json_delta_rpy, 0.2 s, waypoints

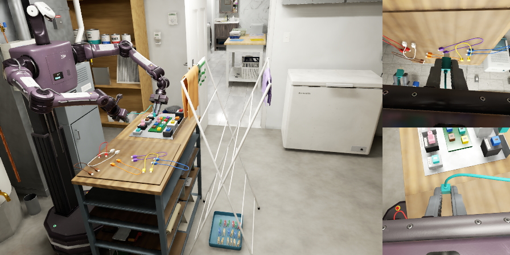R 439 102 187, 1 68 -74, 100 -2 -1, 15. L 569 243 189, -2 -67 -74, 100 -2 -1, 15. Base. Camera 1356 -1191 848, -32 84 -43, 94 34 -4

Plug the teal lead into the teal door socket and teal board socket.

{"right": {"position": {"x": 0.2, "y": 9.6, "z": -0.7}, "rotation": {"roll": -0.7, "pitch": 0.0, "yaw": 0.1}, "grip": 0.00}, "left": {"position": {"x": 0.6, "y": 9.6, "z": -2.3}, "rotation": {"roll": -0.7, "pitch": 0.1, "yaw": 0.1}, "grip": 0.00}, "base": {"forward": -3.1, "left": 38.1, "turn_left": 2.8}}
